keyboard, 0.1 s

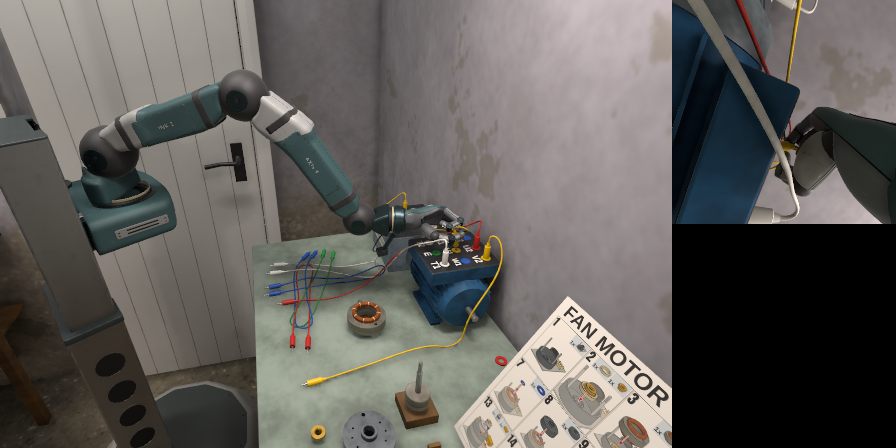R 268 459 744, 74 25 -63, 67 -30 68, 0, tips 15 42 106, 19 49 108, 6 45 62. Base. Camera 657, -2 49 87, 100 3 0

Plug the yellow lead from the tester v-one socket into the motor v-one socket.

-
